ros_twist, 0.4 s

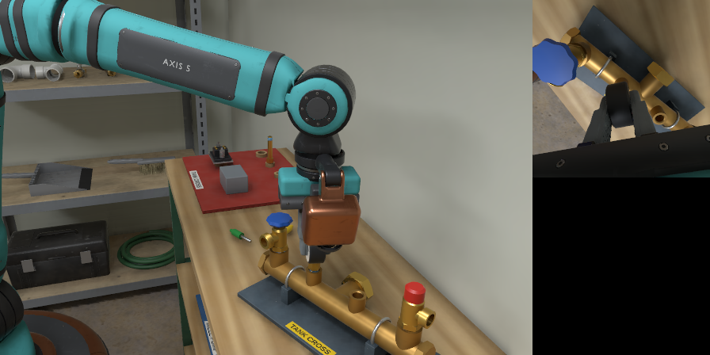R 719 -236 129, 0 0 -100, 100 -4 0, 23. Camera 581 -829 494, 10 92 -39, 99 -11 0

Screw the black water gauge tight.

twist: {linear: {x: -0.001, y: -0.001, z: -0.001}, angular: {x: 0.00, y: 0.00, z: -1.96}}
gripper: {position: 0.011}
